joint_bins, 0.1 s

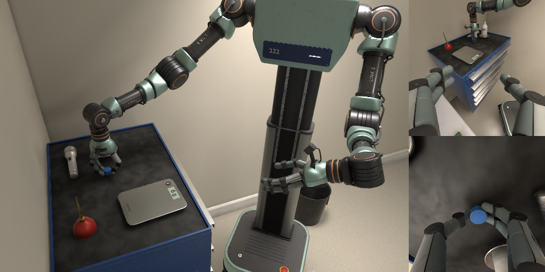R joints 35 34 42 -152 83 -130, 528 -557 24, 0 0 -100, 27 -96 0, 18, tips 0 -17 144, 12 16 145, -12 19 146. L joints 26 2 79 70 -99 8, 542 40 212, -5 -91 -40, -99 9 -8, 85, tips 0 52 145, 12 -50 146, -12 -50 146. Torso joints 939. Camera 1272 130 808, -77 -32 -55, -38 92 1

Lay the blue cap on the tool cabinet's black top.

129 127 125 127 126 127 6 128 126 129 128 129 128 128 129 129 128 128 128 128 128 128 172 128 128 128 128 128 128 128 128 128 128
